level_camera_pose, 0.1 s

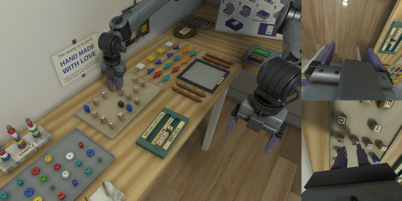R -155 658 745, 0 100 -1, 97 0 -23, 30. L 266 509 361, 0 100 0, -80 0 60, 94. Base. Camera 725, 0 71 70, 100 1 0
R461664436500600499597500477030 L566627340500600500420500560094 B500500500

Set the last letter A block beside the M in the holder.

R456665441500600500586500450030
